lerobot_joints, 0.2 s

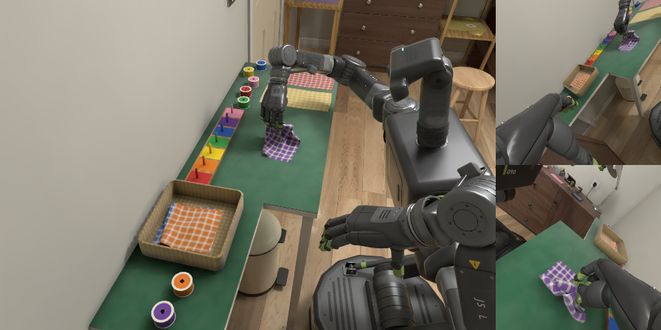R joints 92 73 -57 106 119 -86 -45, 441 -290 897, 0 0 -100, 15 99 0, 0, tips 15 63 114, 24 59 125, 5 37 119, -13 48 122, -28 50 109. L joints 126 84 -43 118 123 -110 20, 286 335 1083, 0 0 -100, -86 52 0, 96, tips 15 12 123, 21 -106 124, 4 -106 125, -13 -107 122, -28 -104 102. Torso joints 132. Base. Camera 446 702 1598, 7 -74 -67, -100 -9 -1
{"right_j1.pos": 91.5, "right_j2.pos": 72.8, "right_j3.pos": -56.6, "right_j4.pos": 106.4, "right_j5.pos": 119.2, "right_j6.pos": -85.6, "right_j7.pos": -44.6, "right_grip.pos": 0, "right_thumb_x.pos": 14.8, "right_thumb_y.pos": 62.6, "right_thumb_z.pos": 114.1, "right_index_x.pos": 24.1, "right_index_y.pos": 59.0, "right_index_z.pos": 124.6, "right_middle_x.pos": 5.1, "right_middle_y.pos": 37.4, "right_middle_z.pos": 119.1, "right_ring_x.pos": -12.8, "right_ring_y.pos": 48.0, "right_ring_z.pos": 121.9, "right_little_x.pos": -27.8, "right_little_y.pos": 49.8, "right_little_z.pos": 109.3, "left_j1.pos": 126.1, "left_j2.pos": 83.9, "left_j3.pos": -42.9, "left_j4.pos": 118.4, "left_j5.pos": 123.1, "left_j6.pos": -109.6, "left_j7.pos": 20.3, "left_grip.pos": 100, "left_thumb_x.pos": 15.1, "left_thumb_y.pos": 12.0, "left_thumb_z.pos": 123.1, "left_index_x.pos": 21.1, "left_index_y.pos": -105.7, "left_index_z.pos": 124.2, "left_middle_x.pos": 4.0, "left_middle_y.pos": -106.2, "left_middle_z.pos": 125.3, "left_ring_x.pos": -12.5, "left_ring_y.pos": -106.9, "left_ring_z.pos": 121.5, "left_little_x.pos": -28.1, "left_little_y.pos": -104.4, "left_little_z.pos": 102.2, "t1.pos": 132.3, "forward.pos": 0.0, "left.pos": 0.0, "turn_left.pos": 0.0}

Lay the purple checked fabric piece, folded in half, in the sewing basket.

{"right_j1.pos": 90.8, "right_j2.pos": 73.6, "right_j3.pos": -56.4, "right_j4.pos": 105.5, "right_j5.pos": 120.1, "right_j6.pos": -85.9, "right_j7.pos": -46.6, "right_grip.pos": 0, "right_thumb_x.pos": 20.6, "right_thumb_y.pos": 78.7, "right_thumb_z.pos": 101.2, "right_index_x.pos": 19.9, "right_index_y.pos": 38.2, "right_index_z.pos": 115.1, "right_middle_x.pos": 5.1, "right_middle_y.pos": 34.7, "right_middle_z.pos": 117.9, "right_ring_x.pos": -12.8, "right_ring_y.pos": 47.9, "right_ring_z.pos": 121.9, "right_little_x.pos": -27.7, "right_little_y.pos": 49.8, "right_little_z.pos": 109.3, "left_j1.pos": 126.1, "left_j2.pos": 83.9, "left_j3.pos": -42.9, "left_j4.pos": 118.5, "left_j5.pos": 123.1, "left_j6.pos": -109.6, "left_j7.pos": 20.3, "left_grip.pos": 100, "left_thumb_x.pos": 15.1, "left_thumb_y.pos": 12.0, "left_thumb_z.pos": 123.1, "left_index_x.pos": 21.1, "left_index_y.pos": -105.7, "left_index_z.pos": 124.2, "left_middle_x.pos": 4.0, "left_middle_y.pos": -106.2, "left_middle_z.pos": 125.3, "left_ring_x.pos": -12.5, "left_ring_y.pos": -106.9, "left_ring_z.pos": 121.5, "left_little_x.pos": -28.1, "left_little_y.pos": -104.4, "left_little_z.pos": 102.2, "t1.pos": 132.3, "forward.pos": 0.0, "left.pos": 0.0, "turn_left.pos": 0.0}
